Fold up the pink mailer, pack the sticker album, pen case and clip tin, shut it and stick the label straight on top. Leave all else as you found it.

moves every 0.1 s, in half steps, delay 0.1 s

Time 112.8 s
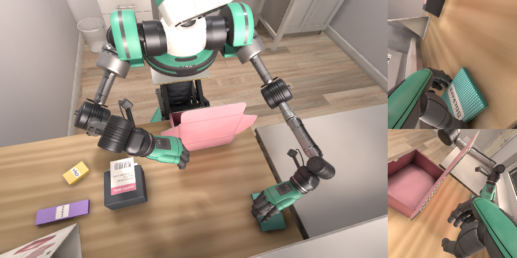C557 R494635312500600500597500523031t515523624i521570626m504570625r487571622l473572610e424638348 L577672281504591458599501512084t516503625i520404625m504404625r488404622l473415610e593637382

Lt499497500m500505500r500504500l499499499
Lt499500500m501500500r500504500l499497498
Li501506500m500499500r500504500l499497498
Lr500504500l499495498
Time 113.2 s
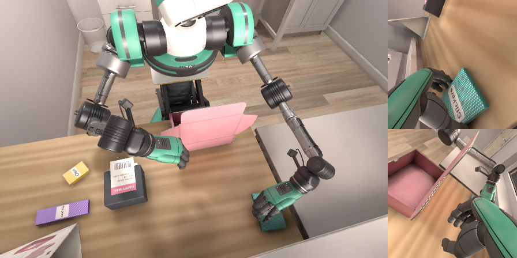C557 R494635312500600500597500523031t515523624i521570626m504570625r487571622l473572610e424638348 L577672281504591458599501512084t515504624i520405625m504405625r488408622l473418611e593637382

Li501502500r500505500l499492498
Lt500493501i500504501m500502500r500502500
Lt501485502i500508502m500504500
R497496499 L503498501t501481502i500511502m500505500
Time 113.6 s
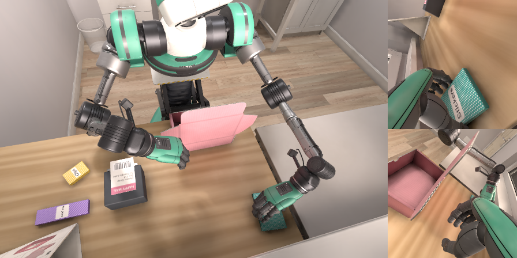C557 R494635312500600499597500523031t515523624i521570626m504570625r487571622l473572610e424638348 L577672281504591458599501512081t515502625i520405625m504405625r488412622l472410609e593637382

R486474497503500490500e478484499 L503470501t501483501i501512501m500506500
R470450494505500479500e456468501 L504438505501498497500t500485501
R456430491507500472500e451464505 L513420525499492498500i500513501
R450422491508498469500e466474506 L527426550500486500500m500501500
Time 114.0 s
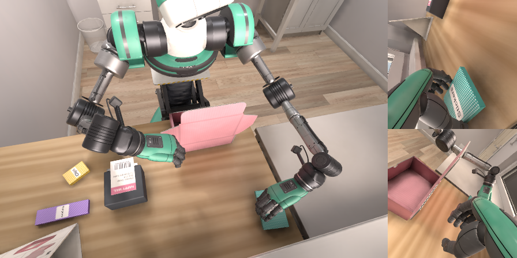C557 R489626310512599503597487523031t515523624i521570626m504570625r487571622l473572610e417633349 L578662283506591459599500515078t515500625i522405625m504409625r488412622l472410609e596635383

R452418490509498467500 L541450572500478500500t501485501i498514501l500501500
R453420489509500467500 L547472583500474500500
R456428491509500471500 L551482588500474500500e564514594
R463440492506500476500 L550482590501474502500
